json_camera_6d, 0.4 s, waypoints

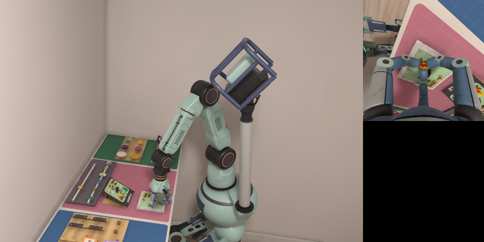R -112 392 1420, -10 90 43, -99 -11 0, 16, tips 0 -17 132, 13 7 133, -14 8 132. Base. Camera 1004, 11 -90 -43
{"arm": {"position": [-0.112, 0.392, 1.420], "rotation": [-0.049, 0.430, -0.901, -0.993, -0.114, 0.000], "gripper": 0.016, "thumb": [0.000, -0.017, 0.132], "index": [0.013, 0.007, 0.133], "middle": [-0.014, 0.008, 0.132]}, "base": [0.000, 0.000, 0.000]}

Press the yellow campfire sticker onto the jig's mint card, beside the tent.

{"arm": {"position": [-0.114, 0.408, 1.427], "rotation": [-0.041, 0.431, -0.901, -0.994, -0.110, -0.008], "gripper": 0.012, "thumb": [0.000, -0.016, 0.132], "index": [0.011, 0.006, 0.131], "middle": [-0.012, 0.007, 0.131]}, "base": [0.000, 0.000, 0.000]}
